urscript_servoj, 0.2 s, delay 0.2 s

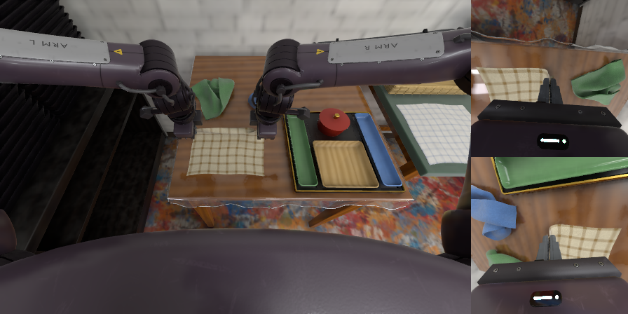R joints 105 28 -111 108 -70 -10 80, 501 -85 764, 31 0 -95, -95 1 -31, 3. L joints 112 35 -121 112 -63 -7 75, 503 138 764, 31 0 -95, 95 0 31, 2. Torso joints 555. Base. Head 0 60. Camera 122 0 1249, 50 0 -87, 0 -100 0
servoj([1.8297, 0.4829, -1.9356, 1.8798, -1.2143, -0.1672, 1.3891]) # right
rq_move(249) # right
servoj([1.9608, 0.6080, -2.1058, 1.9583, -1.0912, -0.1278, 1.3003]) # left
rq_move(250) # left
set_torso([0.555])
set_base([0.000, 0.000, 0.0000])
set_head([-0.0004, 1.0458])

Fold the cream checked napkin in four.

servoj([1.8557, 0.5005, -1.9780, 2.0937, -1.2106, -0.3958, 1.5675]) # right
rq_move(247) # right
servoj([1.9945, 0.6492, -2.1569, 2.1762, -1.0633, -0.3808, 1.4305]) # left
rq_move(247) # left
